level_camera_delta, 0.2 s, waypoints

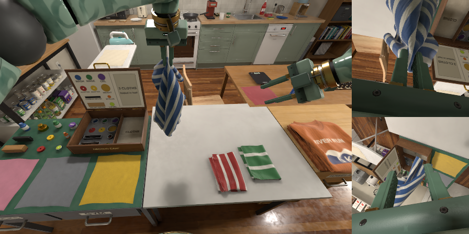R 303 285 383, -57 72 39, 16 57 -80, 43. L -27 213 466, -1 96 27, -100 -1 -1, 10. Base. Head 0 46. Camera 1521, 0 72 70, 100 0 0

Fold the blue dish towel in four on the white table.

R487514502495501514500 L500500500500500500496 B500500500
